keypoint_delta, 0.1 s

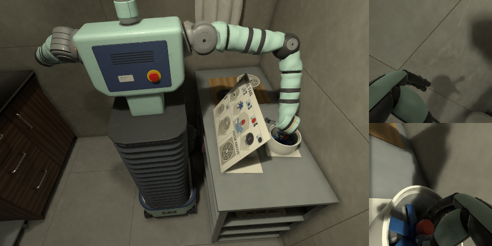R 455 750 568, 0 100 0, 80 0 60, 25, tips 12 20 104, 21 58 105, 4 59 105. L -398 547 1029, 0 100 0, 9 0 -100, 81, tips 13 10 103, 18 -89 104, 3 -89 105. Base. Camera 817, -3 74 67, 100 4 0

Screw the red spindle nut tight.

R500501499512499476490499525t500494500i500505500m500505500 L500500500500500499500500499 B500500500
